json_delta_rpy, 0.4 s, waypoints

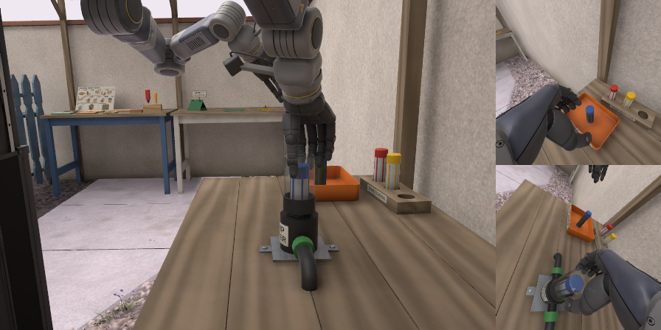R 456 -4 1009, -1 -1 -100, 37 93 -1, 59, tips 15 10 124, 21 83 125, 4 83 125, -13 84 121, -28 86 110. L 476 317 1113, 44 -21 -87, -43 -90 0, 56, tips 15 -12 124, 21 -82 125, 4 -82 125, -12 -83 122, -27 -85 109. Base. Camera 371 -661 1156, -1 98 -22, 100 0 -2

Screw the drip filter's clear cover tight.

{"right": {"position": {"x": 0.0, "y": 0.0, "z": 0.6}, "rotation": {"roll": 0.3, "pitch": 0.0, "yaw": 30.7}, "thumb": {"thumb_x": -0.1, "thumb_y": 0.3, "thumb_z": 0.0}, "index": {"index_x": 0.7, "index_y": 0.7, "index_z": -0.2}, "middle": {"middle_x": 0.0, "middle_y": 0.1, "middle_z": 0.0}, "ring": {"ring_x": 0.0, "ring_y": -0.4, "ring_z": 0.0}, "little": {"little_x": 0.1, "little_y": -0.4, "little_z": 0.0}}, "left": {"position": {"x": 0.1, "y": -0.5, "z": -0.2}, "thumb": {"thumb_x": 0.1, "thumb_y": -0.1, "thumb_z": 0.0}, "index": {"index_x": 0.0, "index_y": -0.2, "index_z": 0.0}, "ring": {"ring_x": 0.0, "ring_y": 0.7, "ring_z": 0.0}, "little": {"little_x": 0.2, "little_y": 0.4, "little_z": -0.7}}, "base": {"forward": -0.1, "left": -0.1, "turn_left": 0.0}}
